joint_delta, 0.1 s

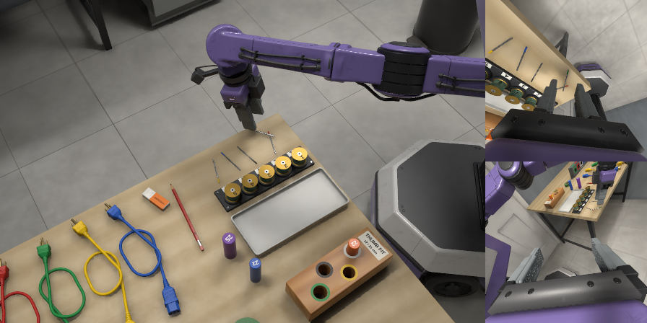R joints 125 71 62 127 135 48 -53, 415 -82 209, 6 87 -50, 95 -20 -23, 94. L joints 100 9 51 32 89 117 -37, 632 210 52, -25 7 -97, -26 -97 0, 36. Torso joints 627. Camera 533 997 1061, 9 -55 -83, -99 -12 -3

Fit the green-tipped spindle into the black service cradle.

L483497503493501484503477
